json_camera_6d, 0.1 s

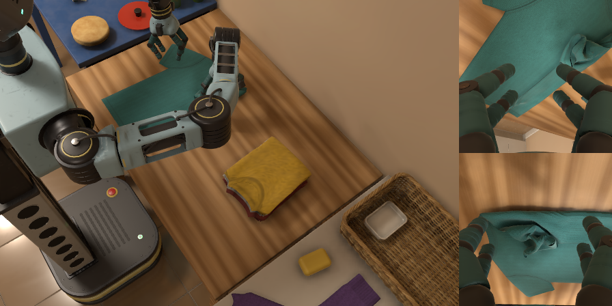R -23 -198 1293, -7 47 88, -80 51 -33, 108, tips 19 -62 131, 19 62 131, -19 62 131, -19 -62 131. L -186 -317 1296, 7 64 77, 98 12 -19, 46, tips 19 31 131, 19 -31 131, -19 -30 131, -19 31 131. Base. Camera 1128, 6 -50 -87
{"right": {"position": [-0.023, -0.198, 1.293], "rotation": [0.602, 0.724, -0.338, -0.796, 0.507, -0.332], "gripper": 0.108, "thumb": [0.019, -0.062, 0.131], "index": [0.019, 0.062, 0.131], "middle": [-0.019, 0.062, 0.131], "ring": [-0.019, -0.062, 0.131]}, "left": {"position": [-0.186, -0.317, 1.296], "rotation": [0.210, -0.759, 0.616, 0.975, 0.119, -0.186], "gripper": 0.046, "thumb": [0.019, 0.031, 0.131], "index": [0.019, -0.031, 0.131], "middle": [-0.019, -0.030, 0.131], "ring": [-0.019, 0.031, 0.131]}, "base": [0.000, 0.000, 0.000]}

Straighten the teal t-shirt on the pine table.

{"right": {"position": [-0.020, -0.190, 1.312], "rotation": [0.599, 0.727, -0.335, -0.797, 0.500, -0.338], "gripper": 0.108, "thumb": [0.019, -0.062, 0.131], "index": [0.019, 0.062, 0.131], "middle": [-0.019, 0.062, 0.131], "ring": [-0.019, -0.062, 0.131]}, "left": {"position": [-0.164, -0.318, 1.308], "rotation": [0.398, -0.710, 0.581, 0.914, 0.250, -0.320], "gripper": 0.046, "thumb": [0.019, 0.031, 0.131], "index": [0.019, -0.031, 0.131], "middle": [-0.019, -0.031, 0.131], "ring": [-0.019, 0.031, 0.131]}, "base": [0.000, 0.000, 0.000]}
